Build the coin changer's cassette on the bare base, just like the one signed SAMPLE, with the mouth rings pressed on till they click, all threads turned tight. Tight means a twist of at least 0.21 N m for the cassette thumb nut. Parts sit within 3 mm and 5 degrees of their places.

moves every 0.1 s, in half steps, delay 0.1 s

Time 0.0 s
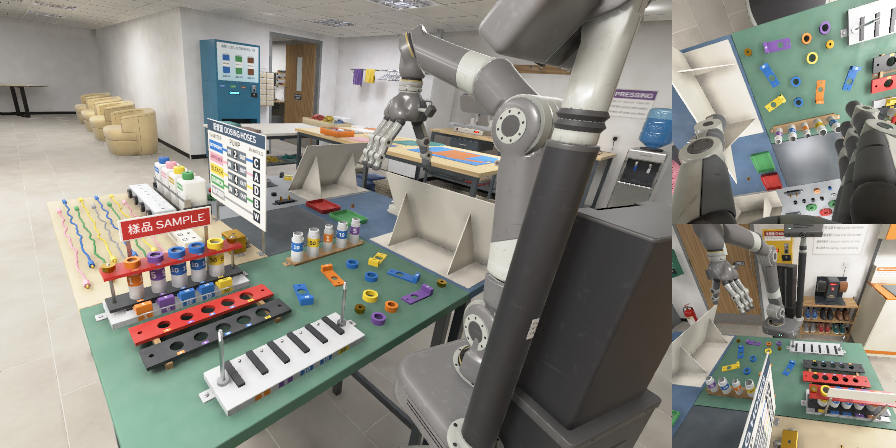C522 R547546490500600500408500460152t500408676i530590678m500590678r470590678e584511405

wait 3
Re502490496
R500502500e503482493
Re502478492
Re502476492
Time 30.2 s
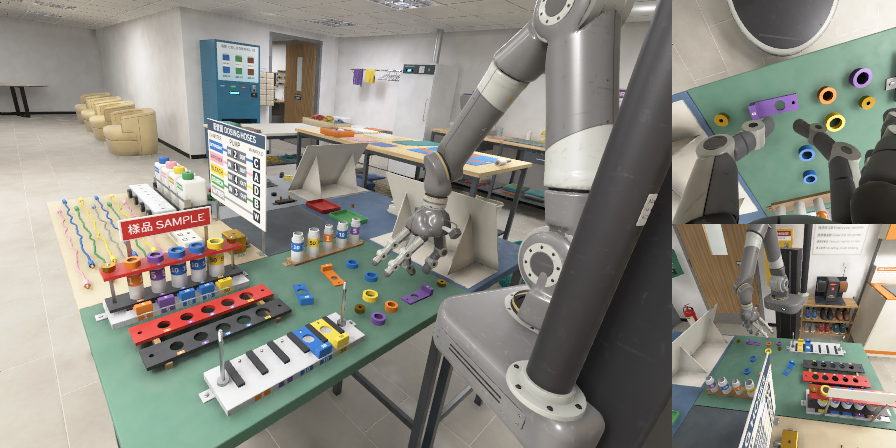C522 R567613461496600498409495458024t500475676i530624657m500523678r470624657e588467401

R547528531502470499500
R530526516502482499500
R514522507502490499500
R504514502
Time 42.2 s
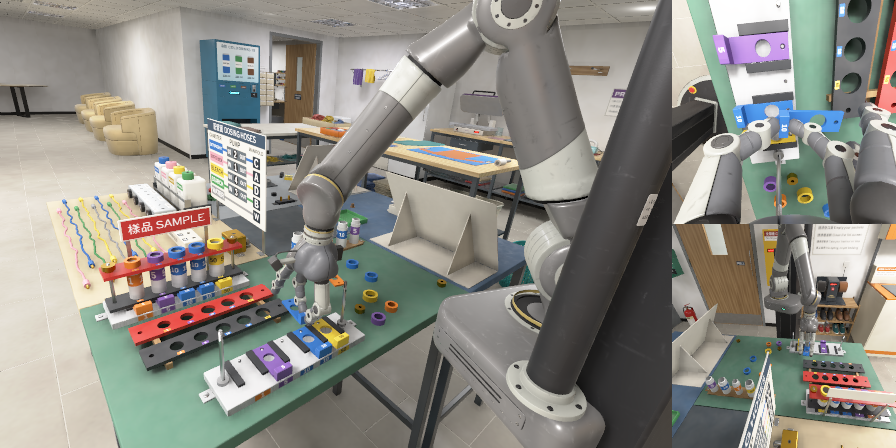C522 R492617406492600500446496584009t500483675i530602673m500515678r470601674e557472387

R505514420495484503500i500495502
R503522450497490502500
R501526476497496499500
R500522493i500498501r500499500
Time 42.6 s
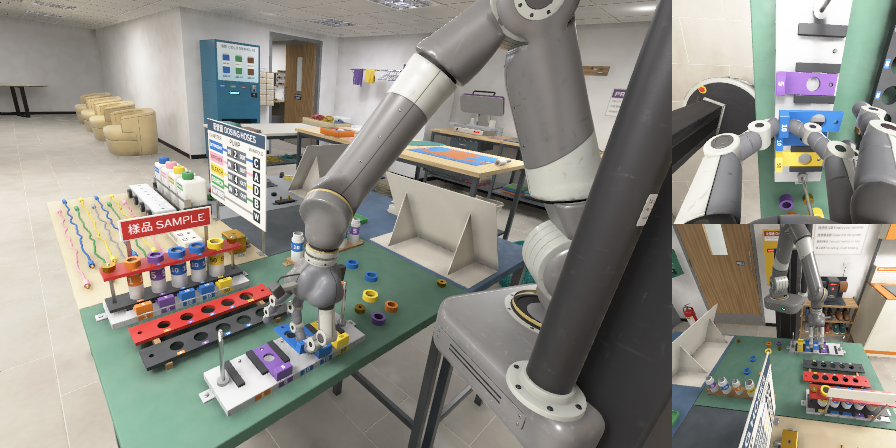C522 R493620387490599497436496577009t500483675i530596676m500515678r470597676e557472383

R500512500
R501504502r500498500
hold
hold
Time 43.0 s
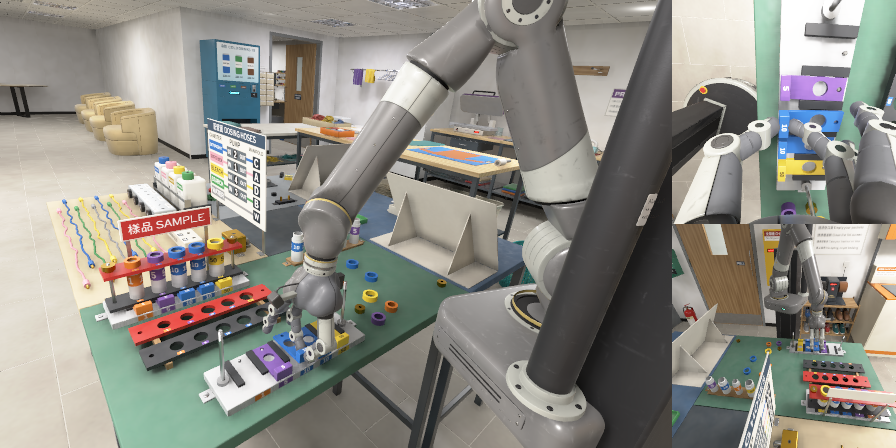C522 R493622387491599496436497577009t500483675i530595676m500515678r470595676e555473383

hold
hold
R500502500
R500506500498500501500
R501508502
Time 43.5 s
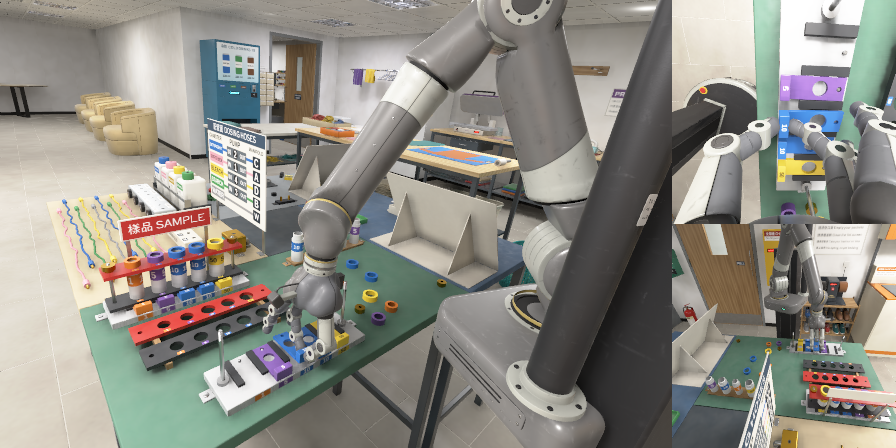C522 R492623387491599496436497577009t500483675i530595676m500515678r470594676e555473383

R504504502502500499500
R500502500504500495500
R496502498508500490500
R496506498509500489500
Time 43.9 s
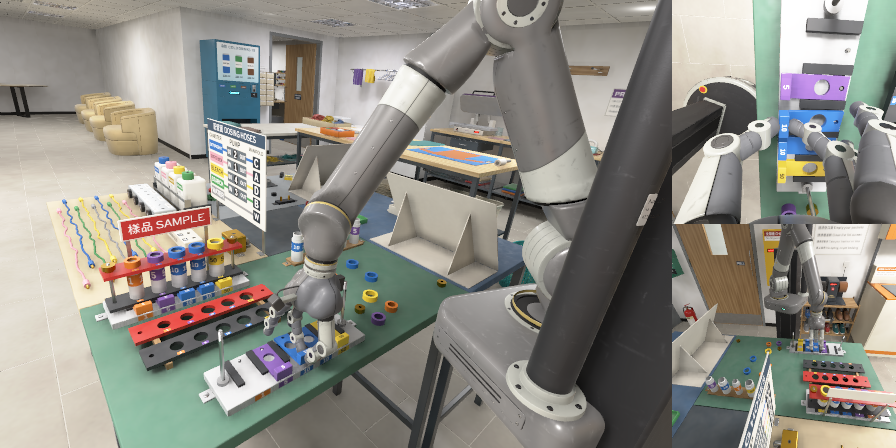C522 R493624387492600497436498577009t500483675i530595676m500515678r470594676e554474383

R496508498508500494500
R499510498
R499508498502500499500
R499504498502500499500
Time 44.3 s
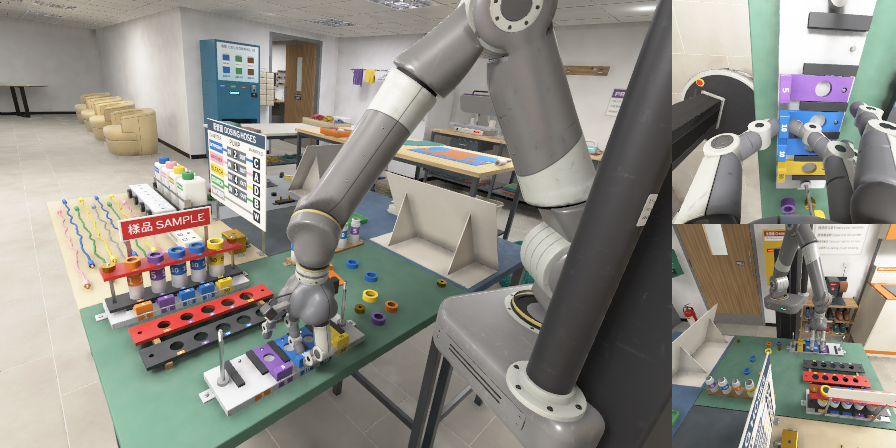C522 R492626387497600502436497577009t500483675i530595676m500515678r470594676e550475380

hold
hold
R500498500t500507498m500489496
Rt500502499m500497499
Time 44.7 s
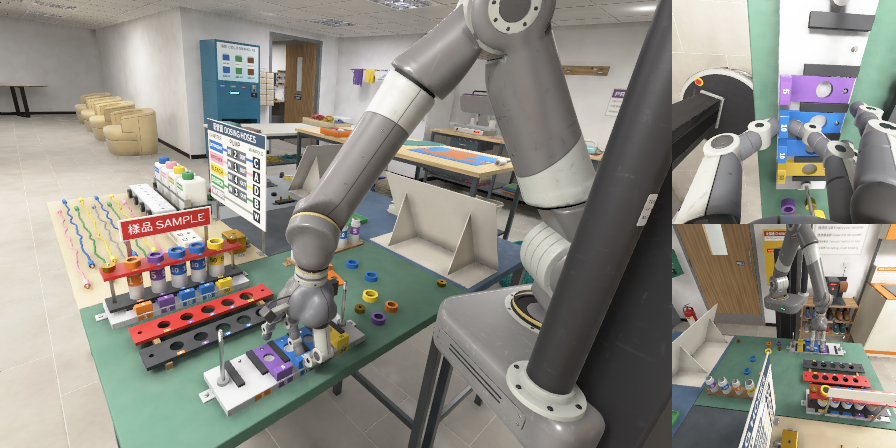C522 R492626387497600503436496577009t500483676i530595676m500515678r470594676e549475379

R500496500t500499500m500501500
R500494500t500498500m500502500
R500486500t500497500m500503500
R501478502500502500500t500500499m500499500
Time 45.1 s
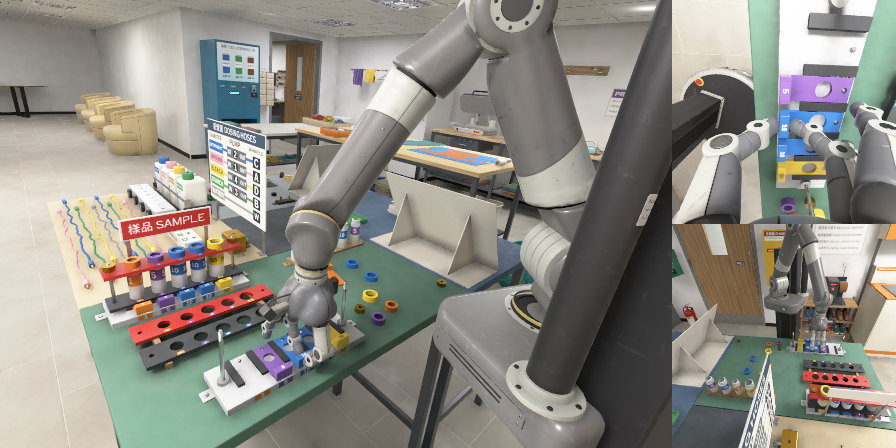C522 R492625387497600503436496577013t500481676i530595676m500517678r470594676e550475379

R503470515500512500500t500495500i500505497m500505500r500506498
R504468528500526500500i500516491m500505500r500515492
R505474547500544500500i500517491r500517491
R508482559500556500500i500516490r500516490
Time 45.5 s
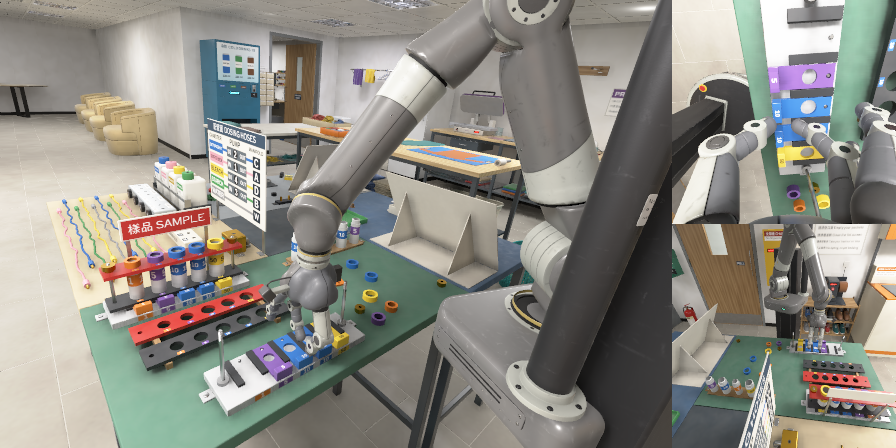C522 R492619391497600503448496585021t500477676i530604671m500521678r470604672e555473379

R508488567500562500500i500514490r500514490
R506490568499564498500t500499500i500512491m500501500r500512491
R506492568500564500500i500509493
R507494569502564499500r500504496
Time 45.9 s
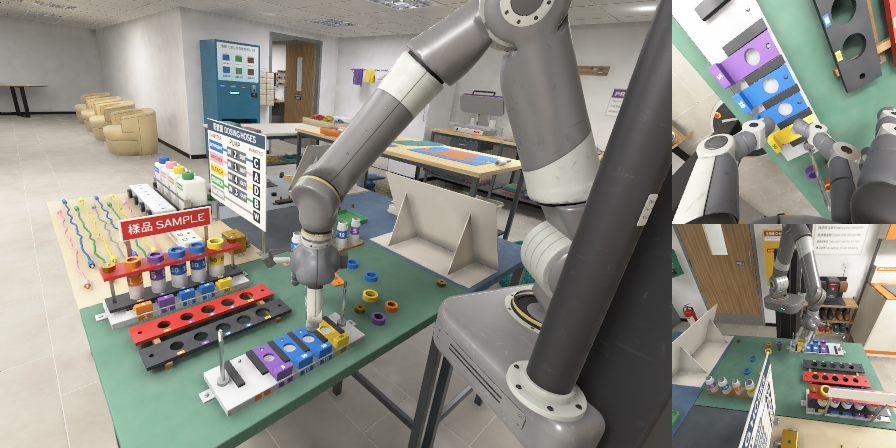C522 R494616406499600503494497600024t500475676i530622659m500523678r470622659e556472381

R509494568502564499500r500501499
R507494569500562500500r500501499
R507496569500562500500e482510505
R507496569502564499500e477512505
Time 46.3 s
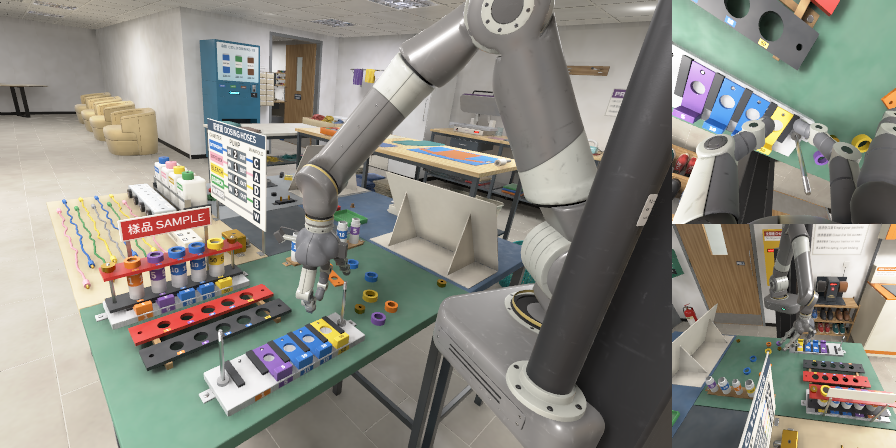C522 R496615422501600503543497590025t500475676i530625657m500523678r470624657e553474384

R506498568502564499500e479514512
R507498569500564500500e478514514
R507498569500564500500
R506498568502562499500
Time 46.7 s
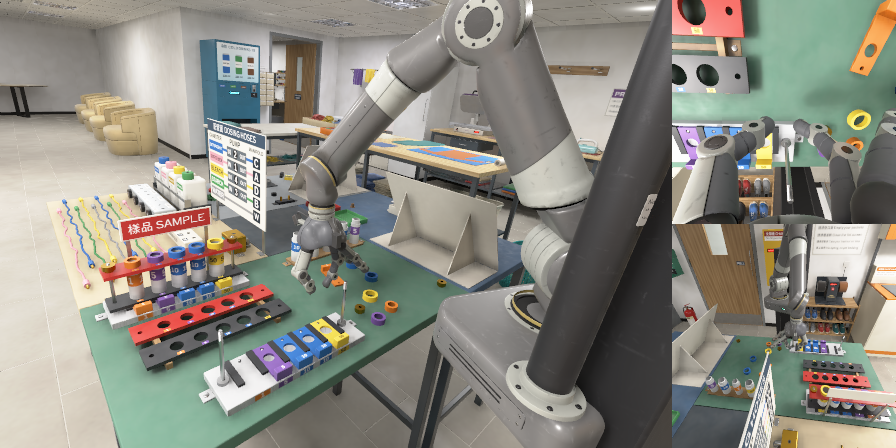C522 R497614437503600501581497558025t500475676i530625657m500523678r470625657e548477386

R509500568503562501500
R510500570503564501500
R509500571500564500500
R506502568500562500500
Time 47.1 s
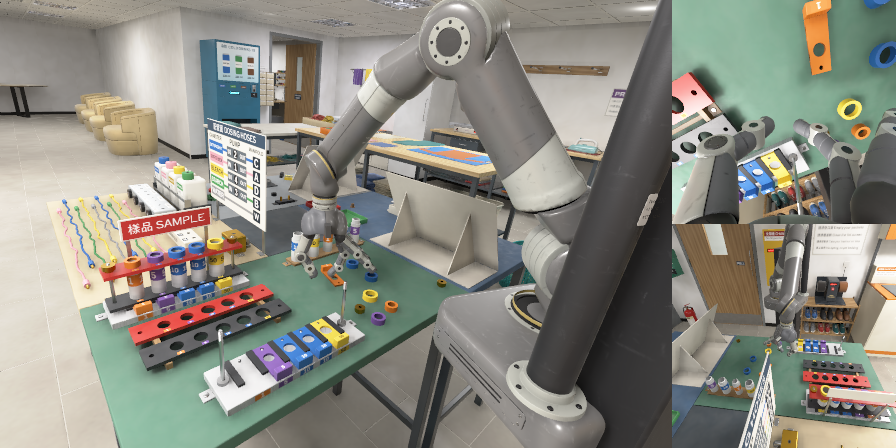C522 R499614452504600501599496512025t500475676i530625657m500523678r470625657e542481390

R507502569500564500500
R507502569500564500500
R507504569503562501500
R509506568503562501500
